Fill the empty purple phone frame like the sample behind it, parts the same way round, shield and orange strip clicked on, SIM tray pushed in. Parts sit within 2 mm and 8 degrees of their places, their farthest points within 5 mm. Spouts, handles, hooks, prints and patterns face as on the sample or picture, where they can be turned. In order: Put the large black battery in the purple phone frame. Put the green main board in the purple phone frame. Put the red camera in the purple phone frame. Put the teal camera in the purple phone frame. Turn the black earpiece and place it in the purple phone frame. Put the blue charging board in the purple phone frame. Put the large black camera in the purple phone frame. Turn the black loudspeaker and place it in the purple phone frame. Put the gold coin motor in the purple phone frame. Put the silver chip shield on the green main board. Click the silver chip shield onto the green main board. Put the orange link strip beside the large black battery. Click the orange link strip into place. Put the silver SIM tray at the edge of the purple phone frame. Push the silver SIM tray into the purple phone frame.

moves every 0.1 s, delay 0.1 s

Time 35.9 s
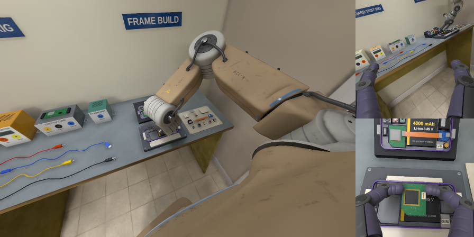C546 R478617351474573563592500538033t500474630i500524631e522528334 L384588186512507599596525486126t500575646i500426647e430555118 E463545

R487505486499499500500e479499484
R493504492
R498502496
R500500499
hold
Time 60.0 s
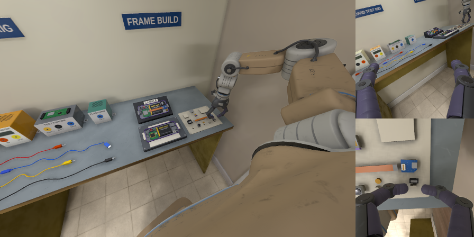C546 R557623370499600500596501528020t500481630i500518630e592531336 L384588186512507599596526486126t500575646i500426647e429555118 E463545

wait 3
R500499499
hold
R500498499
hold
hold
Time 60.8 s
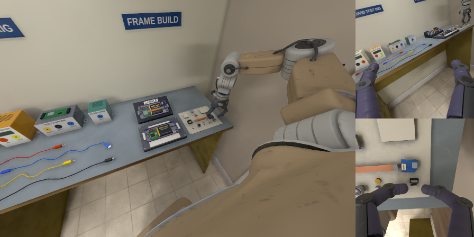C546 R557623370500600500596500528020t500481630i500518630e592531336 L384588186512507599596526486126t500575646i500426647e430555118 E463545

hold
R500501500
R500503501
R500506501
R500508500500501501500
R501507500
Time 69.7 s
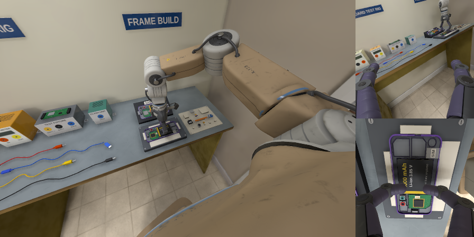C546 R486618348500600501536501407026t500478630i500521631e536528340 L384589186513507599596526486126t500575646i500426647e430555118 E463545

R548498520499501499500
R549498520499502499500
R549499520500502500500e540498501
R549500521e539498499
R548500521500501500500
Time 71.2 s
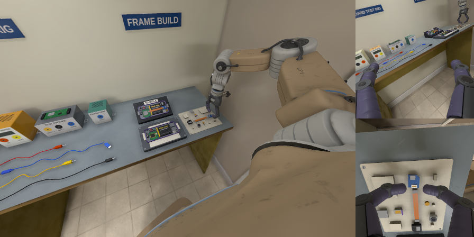C546 R552622377500600500529500404026t500478630i500521631e585532339 L384589186512507599596526486126t500575646i500426647e429555118 E463545

hold
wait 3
R500499499
R499499498
hold
hold
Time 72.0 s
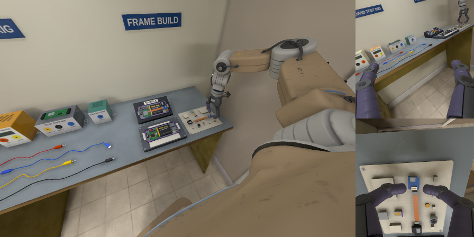C546 R553623376500600501529500404026t500478630i500521631e585532339 L384589186512507599596526486126t500575646i500426647e429555118 E463545

hold
R501500500t500501500i500499500
R501502501
R501505501
R501506500
R501505500
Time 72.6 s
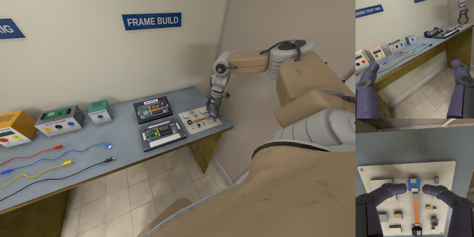C546 R553625377501600500529500404024t500479630i500520631e584532340 L384589186512507599596526486126t500575646i500426647e429555118 E463545

R501503500
hold
hold
R500499499t500505500i500495500
hold
Ri500495500
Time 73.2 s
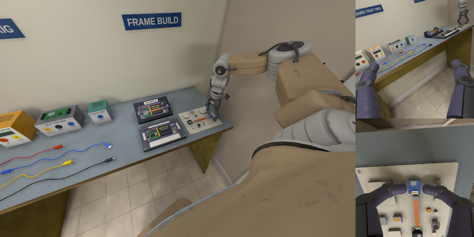C546 R553626377500600501529500404022t500481630i500519631e584533340 L384589186512507599596526486126t500575646i500426647e429555118 E463545

Rt500503500i500495500
Rt500499499i500498499
Rt500501498i500496497
hold
Rt500503499i500495498
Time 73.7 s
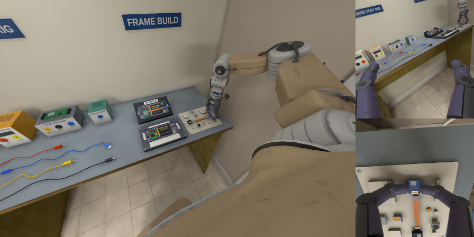C546 R553626377500600501529500404016t500483630i500515631e584533340 L384589186512507599596526486126t500575646i500426647e429555118 E463545

Ri500496499
hold
hold
R501496499
R501493499
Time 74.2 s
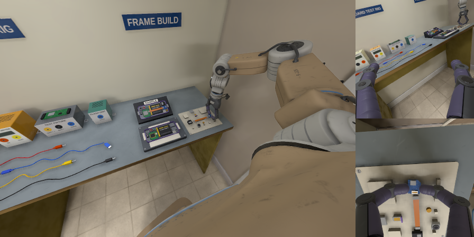C546 R553626377500600501529500404016t500483630i500515631e584533340 L384589186512507599596526486126t500575646i500426647e429555118 E463545

R499490499500499500500
R495489497
R486489493500499500500e494491501
R477488488500498500500
R468488483500498500500
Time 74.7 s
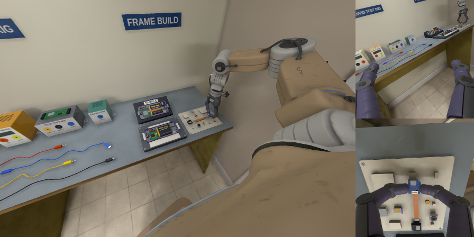C546 R549621376500600501530501405016t500483630i500515631e583530340 L384589186512507599596526486126t500575646i500426647e429555117 E463545

R461490480500498500500
R457493478
R454495477499498500500
R453497476
R454498477500498501500
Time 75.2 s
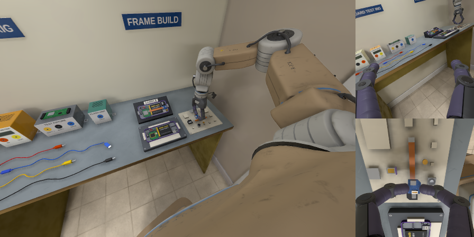C546 R528617365501600501534500406016t500483630i500515631e571527343 L384588186512507599596526486126t500575646i500426647e430555118 E463545

R455500477500498501500e463498502
R458501479500498501500e462498500
R465503483e466500498
R472504486500498500500
R483505490
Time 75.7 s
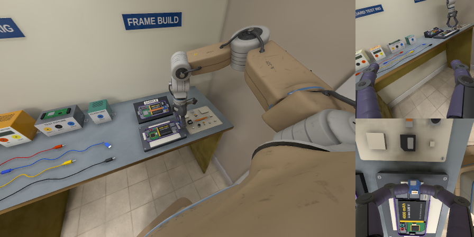C546 R504618354501600501536501407016t500483630i500515631e552526343 L384588186512507599596526486126t500575646i500426647e430555118 E463545

R491505495500499501500
R497503498
R500500499
hold
hold
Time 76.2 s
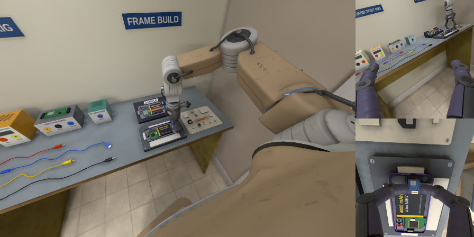C546 R498620351501600501538501408016t500483630i500515631e546527343 L384588185512507599596526486126t500575646i500426647e430554117 E463545

hold
hold
R502499501
R503499501
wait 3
R501500500
R501501500
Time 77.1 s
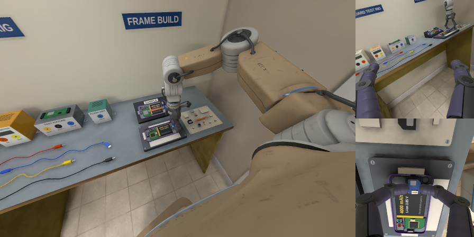C546 R499620351501600501538501408016t500483630i500515631e547527343 L384588186512507599596526486126t500575646i500426647e430554118 E463545

R500503500
R500505500
R501504500
R502502500
hold
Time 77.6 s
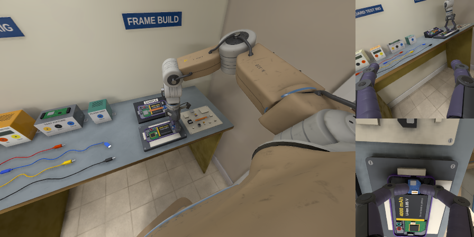C546 R499622351501600501538501408016t500483630i500515631e546529343 L384588186512507599596526486126t500575646i500426647e430554117 E463545

R501500499
hold
hold
hold
hold
Rt500501500i500497499
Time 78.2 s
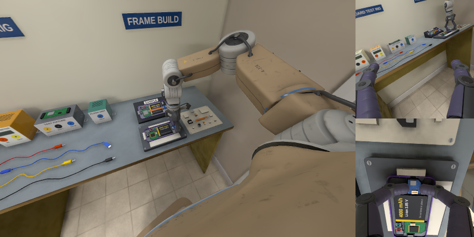C546 R499622351501600501538501408016t500483630i500515631e546529343 L384588186512507599596526486126t500575646i500426647e430554118 E463545

Rt500499500i500499500
Rt500498500i500502500
Rt500497500i500504500
Rt500498500i500505500
Ri500503500
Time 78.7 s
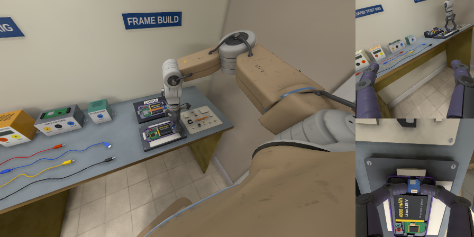C546 R499622351501600501538501408020t500480630i500517631e546529343 L384588186512507599596526486126t500575646i500426647e430554118 E463545

hold
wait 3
R501496500
R502493500t500501500i500499500
R505491500
R509491501
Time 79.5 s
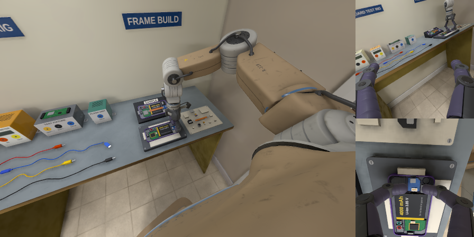C546 R499621351501600501538501408022t500480630i500519631e546528343 L384588186512507599596526486126t500575646i500426647e430554117 E463545

R516492503
R525493504
R535494506
R542496507499500500500
R545499507
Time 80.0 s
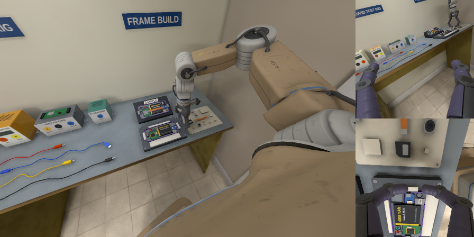C546 R512617353500600501538501408021t500481630i500518631e557526344 L384588186513507599596526486126t500575646i500426647e430554118 E463545

R544501507
R538503506500501500500
R529505505
R519506504
R511506502
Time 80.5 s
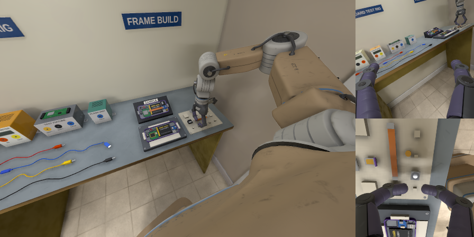C546 R531619357500600500537500407021t500481630i500518631e576528342 L384588186513507599596526486126t500575646i500426647e430554118 E463545

R505503500
R502501499
hold
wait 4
R500499499
hold
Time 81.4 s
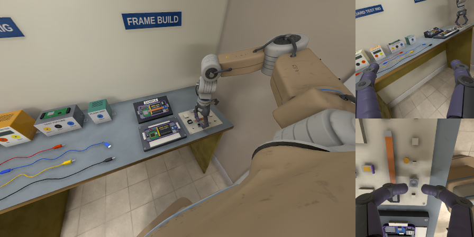C546 R533621357500600500537500407021t500481630i500518631e579530341 L384588186512507599596526486126t500575646i500426647e430555118 E463545

R500499500
hold
hold
R501500500
R501502500500501500500
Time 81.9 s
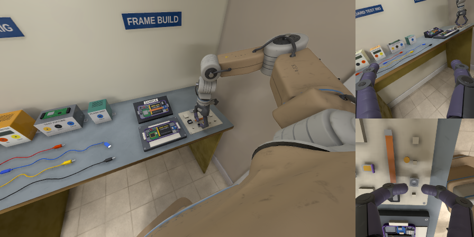C546 R532621357500600500537500407021t500481630i500518631e578530341 L384588186512507599596526486126t500575646i500426647e430555118 E463545

R501504500e498500501
R501506500500502500500e498500501
R502506500
R502504500500501501500
hold
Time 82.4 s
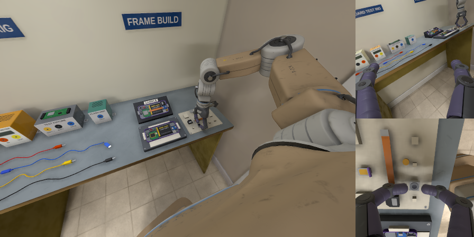C546 R533624357501600500535500406021t500481630i500518631e577531342 L384588186512507599596526486126t500575646i500426647e430555118 E463545

hold
hold
Rt500505500i500494500
hold
Ri500494500
Rt500503500i500494500
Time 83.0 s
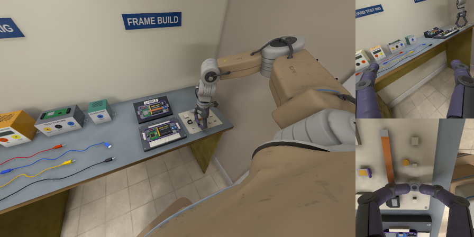C546 R533625357500600500535500406012t500485630i500514631e578531342 L384588186512507599596526486126t500575646i500426647e430555118 E463545

Rt500499499i500498499
Rt500501498i500495497
hold
Rt500504498
hold
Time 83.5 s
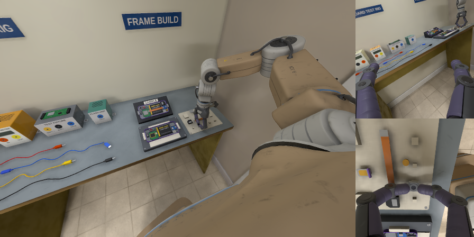C546 R533625357500600500535500406011t500484630i500512631e578531342 L384588186512507599596526486126t500575646i500426647e430555118 E463545

hold
R500496499i500495498
R500493499
R498491499
R494490499
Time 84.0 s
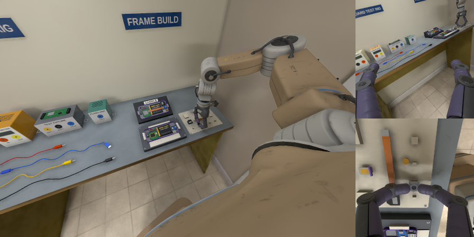C546 R533623357500600500535500406011t500485630i500512631e578530342 L384588186512507599596526486126t500575646i500426647e430555118 E463545

R485490497
R476490495
R467491494500499500500
R459492492
R453494491
